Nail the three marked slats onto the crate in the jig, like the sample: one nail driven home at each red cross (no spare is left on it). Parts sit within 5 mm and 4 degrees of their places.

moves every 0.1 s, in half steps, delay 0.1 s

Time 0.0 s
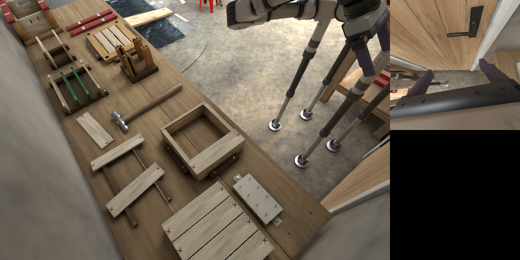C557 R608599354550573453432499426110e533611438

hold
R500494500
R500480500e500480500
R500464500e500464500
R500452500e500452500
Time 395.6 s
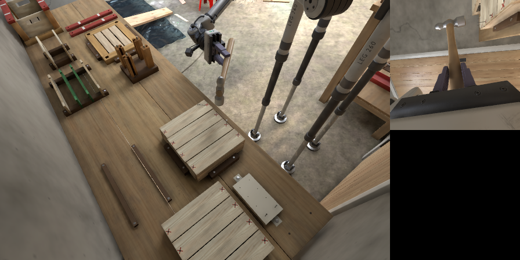C557 R519629398545490411495599486029e561596499

R506442516475504504500
R509420529466506505500e548514515
R493556510511506495500e496498499
R474710484562502483500
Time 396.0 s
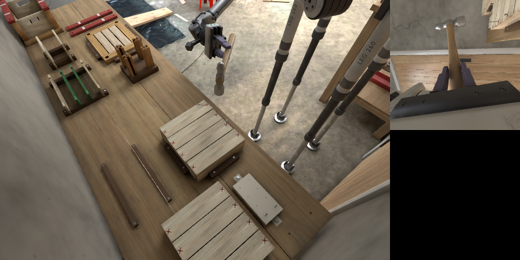C557 R520620401543481412493597475029e566597500

R481638479543500489500
R505446494483500507500
R522336514452502515500e560492523
R524346525449500513500e558504519
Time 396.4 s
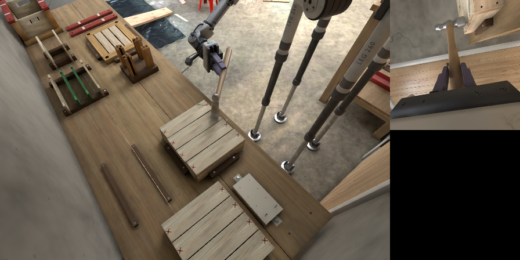C557 R517639398541495409498600494030e559598498

R496534505505500496500e492504497
R474700481559500483500
R480636480541498488500
R504446495483500507500
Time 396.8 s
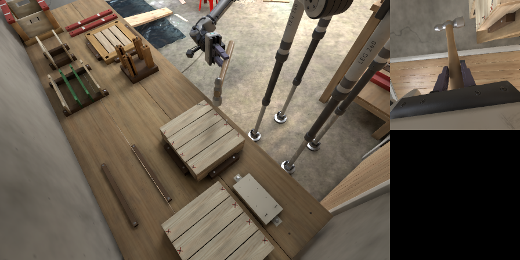C557 R518640399541496409499600496029e559597498

R521338512452502515500e561494524
R524346525448500514500e559504520
R496534505504500498500e492504497
R473700483559500483500
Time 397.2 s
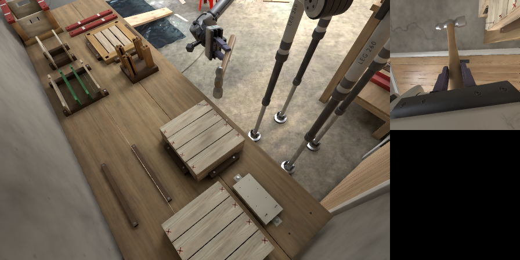C557 R520622401542482411492597477029e565597500

R481636479541500488500
R505446494484500506500
R521338512452502515500e558490525
R524346525449500513500e553502519
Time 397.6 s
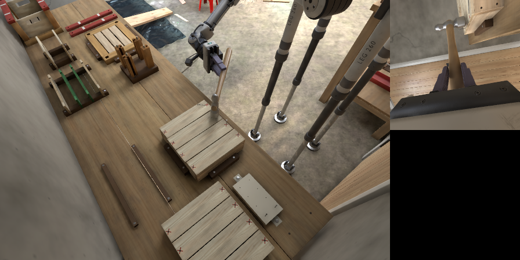C557 R517639398541495409498600494029e559598498

R496534505505498496500
R473698483559498483500
R480636480541500488500
R504446495484500506500e517496507
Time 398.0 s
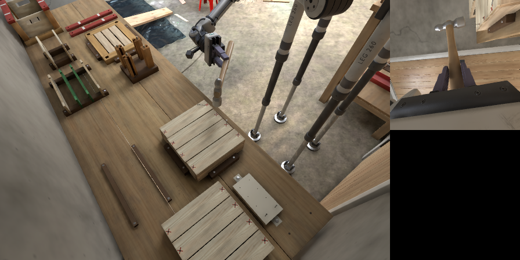C557 R518640399542496409499600495029e558598498

R522338514452502515500e561492524
R524346525448500514500e556500521
R496534505504500498500e494506498
R473700483559500483500
